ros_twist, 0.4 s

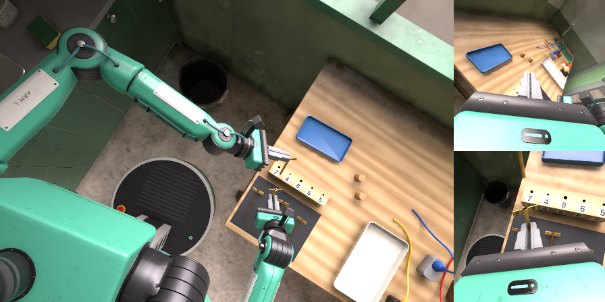R 297 -431 87, 59 14 -79, 22 -98 -1, 7. L 428 -394 220, 16 -91 -39, -82 -34 47, 1. Camera 324 -252 1017, 7 2 -100, 37 -93 0

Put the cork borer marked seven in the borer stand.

right_twist: {linear: {x: 0.000, y: 0.000, z: 0.000}, angular: {x: 0.00, y: 0.00, z: 0.00}}
right_gripper: {position: 0.000}
left_twist: {linear: {x: -0.032, y: -0.015, z: -0.049}, angular: {x: 0.06, y: -0.65, z: -0.21}}
left_gripper: {position: 0.000}
